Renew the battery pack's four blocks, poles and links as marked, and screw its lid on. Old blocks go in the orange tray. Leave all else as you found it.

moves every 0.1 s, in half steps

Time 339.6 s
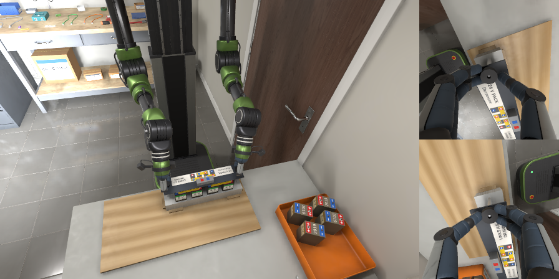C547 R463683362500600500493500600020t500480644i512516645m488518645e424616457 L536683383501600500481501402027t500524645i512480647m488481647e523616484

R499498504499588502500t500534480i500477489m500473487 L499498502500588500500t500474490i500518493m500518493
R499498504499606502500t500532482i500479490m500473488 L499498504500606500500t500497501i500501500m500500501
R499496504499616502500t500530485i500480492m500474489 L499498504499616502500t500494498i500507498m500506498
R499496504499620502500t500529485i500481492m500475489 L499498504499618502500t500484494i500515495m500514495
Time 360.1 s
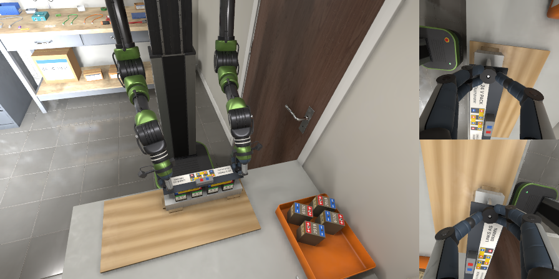C547 R463683362500600500446500584019t500481644i512517646m488518646e422616457 L536683382501600500530500404019t500519644i512483646m488483645e521616484

R499498502500500500500 Lt500486495i500511496m500510497
Rt500511496i500492497m500491497 Lt500489497i500508498m500507498
Rt500504499i500497499m500497499 L499496502t500496499i500503499m500503499
R499496502500498500500t500499500i500501500m500501500 L499496502500498500500t500501500i500499500m500499500
R499494502500486500500t500498500i500502500m500502500 L499494502500486500500t500502500i500498500m500498500
R499492502500472500500t500497500i500503500m500503500 L501492502500470500500t500503500i500497500m500497500
R499488502500450500500t500496500i500504500m500504500 L501490502500450500500t500503500i500496500m500496500
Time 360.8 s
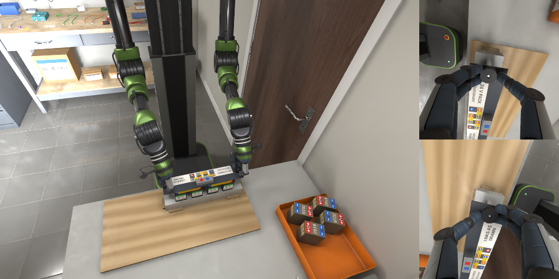C547 R463683362500600501440499580025t500478645i512519646m488521646e421616456 L537683382500600501537501407024t500522645i512480646m488480646e520616484

R499486502500430500500t500492500i500509500m500507500 L499486502500430500500t500507500i500492500m500492500
R501486502500408500500 L498486501500408500500
R502486501501392498500 L500486500500392500500t500505501
R502490501501382498500t500498501 L501488498498382499500i500497501m500498501
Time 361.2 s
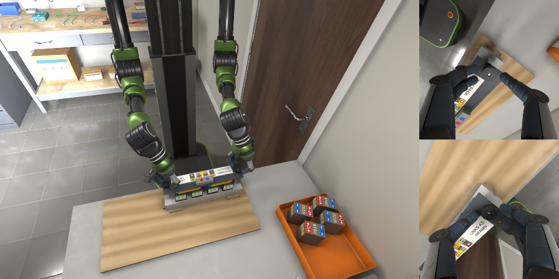C547 R464681362499600501408499539039t500471645i512527646m488527646e421615451 L536681383499600501579501438038t500528645i512473646m488473646e519614479

R501492498501378498500m500501501 L502492499499378498500
R501494498501376498500 L500496500501376498500
R501496498501376498500 L500496500501376498500
R502496499501376498500 L501496498500376500500
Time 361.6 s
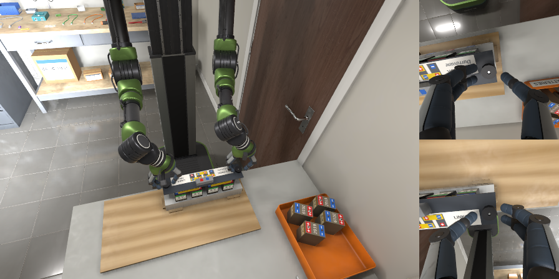C547 R464680362499600500407499464041t500470646i512528646m488528647e424608438 L537680382499600500599501511041t500529646i512471647m488472647e518608466

R502496499500378500500 L501496498500378500500
R502496499500378500500 L502498499502378501500
R502498499502378501500 L502498501502378501500
R501500502502376501500 L501500502502378501500
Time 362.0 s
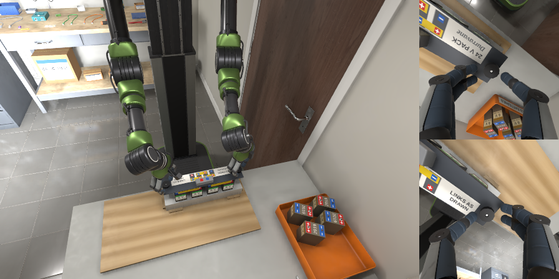C547 R464680361500600499458499409041t500470646i512528646m488528647e430598424 L536680381499600499564501577041t500529646i512471647m488472647e521597451

R501502504502376501500 L501502504502376501500
R499506510500378500500 L500504508500376500500
R497506512500380500500 L499506512500380500500
R494510515500392500500 L498510516500392500500
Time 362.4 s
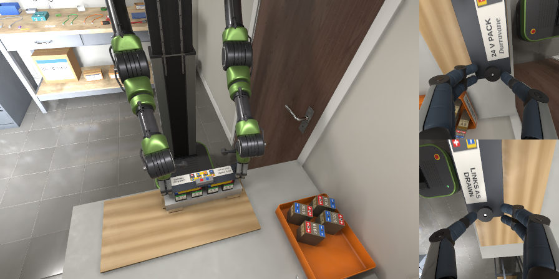C547 R464682361501600499533499406041t500470646i512528646m488528647e438590418 L537682381500600500493500600041t500529646i512471647m488472647e527589443

R494508515499408502500 L496510515500408500500
R494506513499430502500 L496506513500430500500
R498502508499448502500 L498500508499450502500
R497500503500470500500 L499500504499470502500
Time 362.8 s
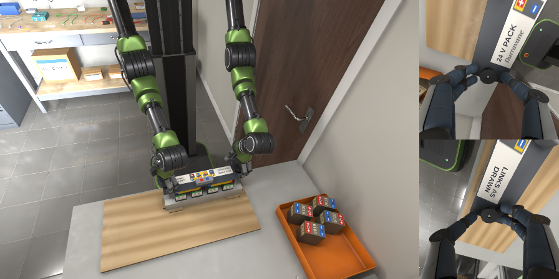C547 R463683362500600500574500432041t500470646i512528646m488528647e441593422 L536683383500600500447500585040t500529646i512472647m488472647e530592446

L499500502
Rm500501500
Li500499500
R499500504m500501500
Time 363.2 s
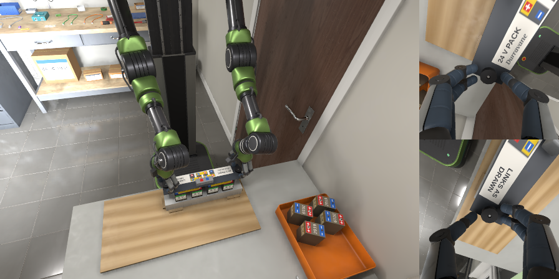C547 R463683362500600500578500437041t500470646i512528646m488528647e441593423 L536683383500600500442500581040t500529646i512472647m488472647e531592447

Rt500505500i500497501m500496500 Lt500496500i500505500m500505500
R499498504500502500500t500506500i500491501m500495500 L498498506501502498500t500495500
R501498504500504500500t500501499i500496500 L500498506501504498500t500495500m500506500
R501500504500506500500t500500499i500495500m500495500 Lt500495500i500506500m500506500
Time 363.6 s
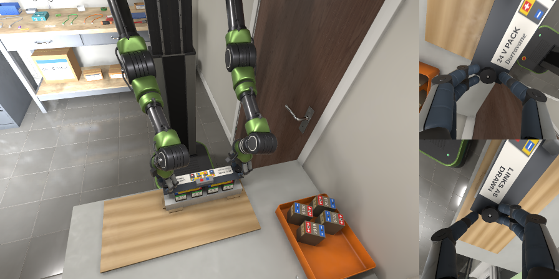C547 R463683362500600500577500437034t500472646i512524647m488524646e441594423 L536683383500600500442500582032t500525645i512476647m488476647e530593447

R501500504500508500500i500495500m500495500 L499500504500508500500t500495500i500505500
R499498504500522500500t500510498i500494499m500495499 L499500504500522500500t500492498i500507498m500506498
R499498504500542500500t500528490i500482494m500483494 L499500504500542500500t500477490i500518493m500518493
R499498502500568500500t500541479i500472487m500473487 L499498504500566500500t500469483i500525489m500525489
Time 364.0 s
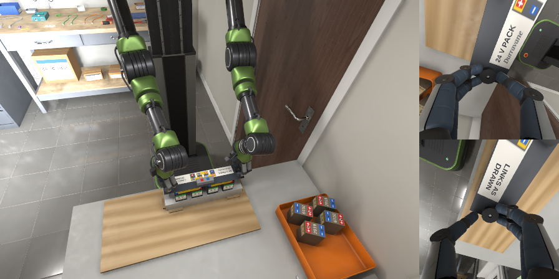C547 R462683362499600500569500428030t500472645i512520646m488518646e440592421 L536683383500600500453500588020t500519644i512481646m488482646e530591445

R503498505501588498500t500544475i500469485m500472486 L497496503498588499500t500477488i500520492m500520492
R508498508501606496500i500467484 L497496503498604499500t500480491i500516494m500517494
R507496510501616498500t500530484i500471487m500488495 L496496505500614500500t500482493i500514495m500515495
R510496509501622498500t500525488i500475490m500498500 L496496505500620500500t500483494i500513496
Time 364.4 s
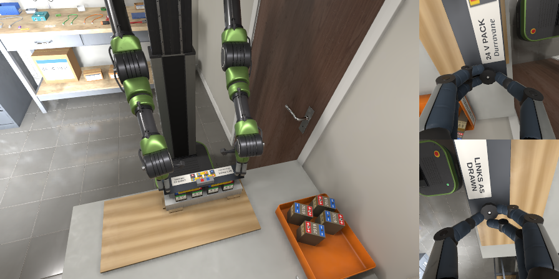C547 R462684362500600499516499401011t500483642i512520646m488502639e436592419 L536684383500600499510501599018t500518643i512483645m488482646e525591445

R509496507501622498500t500519492i500479493m500503503 L496496505502622501500t500485494i500512496m500514495
R509498505501622498500t500517494i500481494m500505504 L496496505502622501500t500486495i500511497m500513496
R510498503501622498500t500515495i500482494m500506504 L496498505502620501500t500489496i500508497m500510497
R510498501501616498500t500514495i500483494m500507504 L498496506501616498500t500493498i500505498m500507498
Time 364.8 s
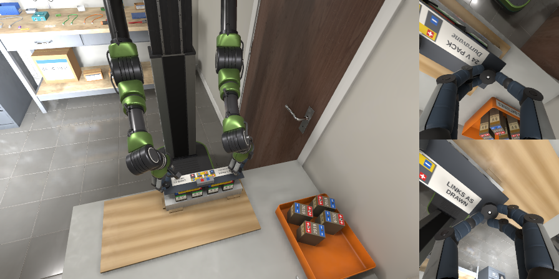C547 R462683364499600500445499417012t500483643i512520646m488503640e428602428 L537683383499600500575501566019t500519644i512483646m488482646e520600454

R509498498501610498500t500511496i500485495m500509504 L498498506501608498500t500493498i500504499m500506498
R507498496499600498500t500508497i500487496m500510504 L498498506501600498500
R505498495499592498500t500506498i500488496m500510504 L500498506501592498500t500493498i500504499
R504498495499584498500t500505499i500489497 L500498506500584500500t500494498m500505498
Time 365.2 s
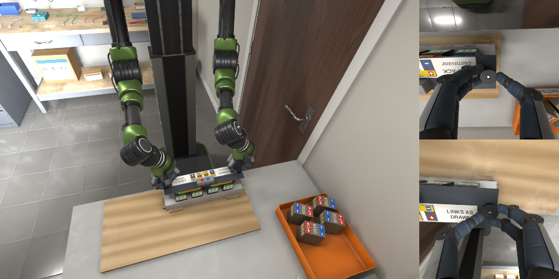C547 R463683364499600500406499465015t500483643i512521646m488508643e424609439 L537683383500600500600500508020t500519645i512482646m488482646e518608466

R503498497499578498500i500487496m500505502 L500498506500576500500i500503499
R503498497499574498500t500507498m500499500 L500498506500572500500t500495498
R501498498499570498500 L500498506498568499500
R501498498498566499500t500508497m500496499 L501498504498566499500t500494498
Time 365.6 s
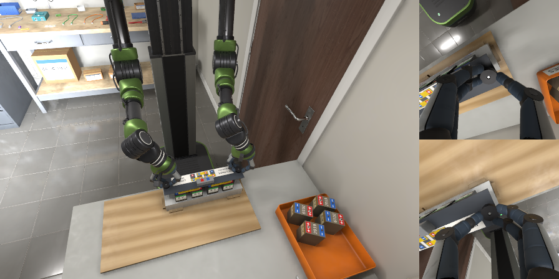C547 R464683363500600501401499510017t500482644i512520646m488512644e422613447 L537683383499600500593501463020t500520645i512483646m488482646e518613475

R501498498498564499500 L503498505498562499500t500491497i500504498m500506498
R501498498498560499500 L503498505500558500500t500490497i500505498m500508498
R499498498498554499500t500508498i500490497m500499500 L503498503500552500500
R499498498498546499500 L501498502500544500500t500490497
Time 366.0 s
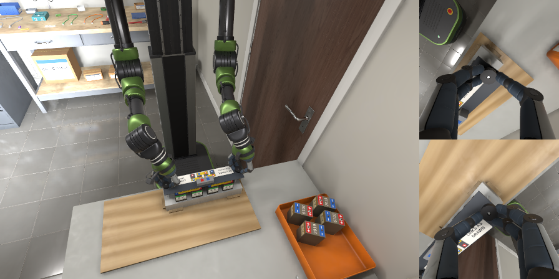C547 R464683363500600501411499545017t500481644i512519646m488511644e421615452 L537683383499600500574501433020t500519644i512483646m488482646e519615480

R499498498498538499500t500507498 L501498504498536499500
R498498499498524499500i500491497 L501498504498522499500t500494498i500503499m500506498
Rt500507498i500492498 Lm500505498
L503498505501504498500
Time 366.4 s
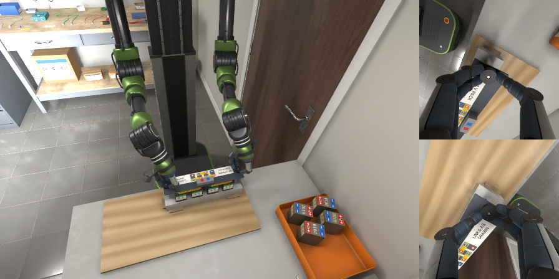C547 R464683363500600500419500559019t500480644i512519646m488512645e421616454 L537683383500600500562500422020t500520645i512483646m488482646e519616482

R498498499501504498500t500506498
Ri500493498 Lt500492498i500504499m500507498
Rm500499499
L503498505500504500500t500491497i500505499m500508497
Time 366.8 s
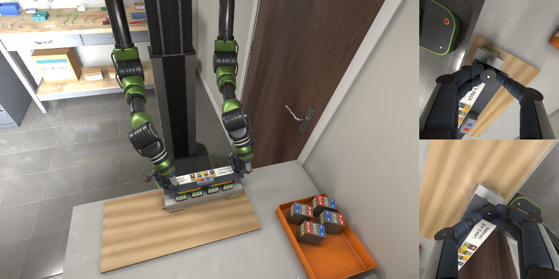C547 R464683363500600500419500559019t500480645i512519646m488513645e421616454 L537683383500600500562500421020t500519645i512483646m488482646e519616482

Rm500498499 L503498505500514500500t500492497i500504499m500507498
Rt500508498i500492498m500497499 L501498504500528500500t500493498m500506498
R498498501t500509497i500491497m500495498 L501498502500540500500t500494498i500503499
L501498502500544500500t500495498i500502499m500505498
